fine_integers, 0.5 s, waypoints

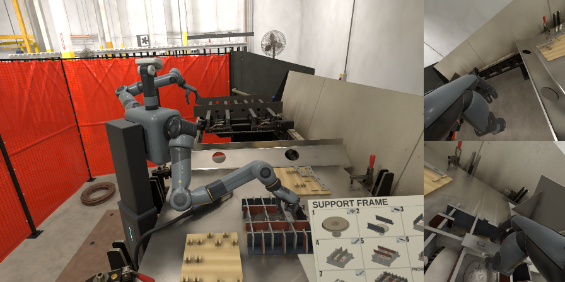R 243 -638 88, 3 4 -100, 47 -88 -2, 21, tips 17 20 123, 26 71 125, 6 45 69, -13 42 62. L 515 241 425, 0 -1 -100, -92 39 0, 45, tips 17 -16 123, 26 -78 125, 6 -77 125, -15 -78 121. Base. Camera -541 -1021 714, 65 68 -34, 70 -71 -5
24327,-63754,8838,-30220,-7497,-641,2091,1706,2038,12350,2572,7106,12452,560,4452,6911,-1334,4161,6152,51462,24069,42489,17393,-26113,95,4489,1720,-1617,12324,2636,-7779,12459,560,-7734,12478,-1538,-7806,12063,0,0,0

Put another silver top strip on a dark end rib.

26764,-63774,12480,-30262,-7514,-640,1978,1678,2084,12349,2579,7147,12447,560,4395,7423,-1329,4028,6642,51474,24066,42478,17394,-26113,91,4486,1713,-1626,12324,2660,-7847,12459,560,-7749,12482,-1538,-7808,12039,19,0,-1
